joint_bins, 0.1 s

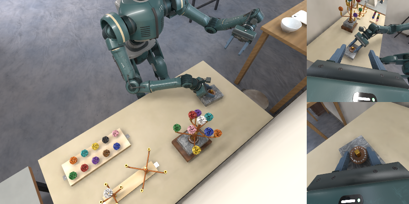R joints 43 12 -48 84 -133 53 -9, 575 63 55, 46 65 -61, 81 -58 0, 52. L joints 53 33 -10 82 -83 99 -48, 538 208 270, 14 -86 -49, -99 -16 1, 70. Torso joints 378. Base. Camera 834 -591 945, -42 33 -85, 65 76 -3

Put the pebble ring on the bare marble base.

128 128 128 128 128 128 128 153 128 128 128 128 128 128 128 162 128 128 128 128
